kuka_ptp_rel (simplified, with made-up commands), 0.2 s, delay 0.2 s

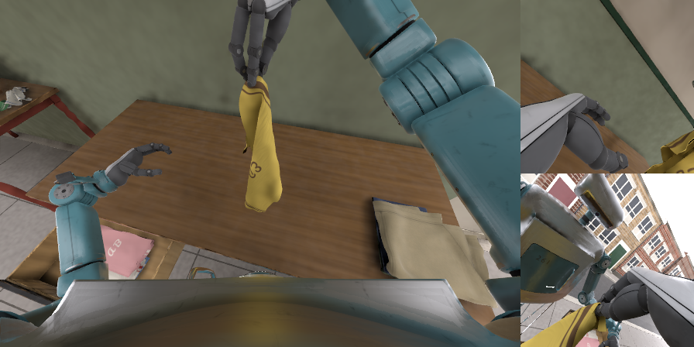R joints 93 3 -50 53 131 -110 -66, 402 13 1303, -32 27 -91, -70 58 42, 0, tips 19 40 126, 22 52 126, 3 43 122. L joints 7 16 29 92 101 -81 12, 430 283 1056, 1 -100 0, -100 -1 0, 64, tips 15 -7 125, 21 -86 125, 4 -86 125. Torso joints 395. Base. Head 0 55. Camera 113 0 1441, 57 0 -82, 0 -100 0

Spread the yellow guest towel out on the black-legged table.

R: PTP_REL {A1 0.01, A2 -0.03, A3 0.00, A4 0.05, A5 -0.01, A6 0.04, A7 0.06}
L: PTP_REL {A1 -2.55, A2 4.70, A3 -4.66, A4 -0.01, A5 5.44, A6 5.46, A7 -1.40}
L: GRIP(64.2)
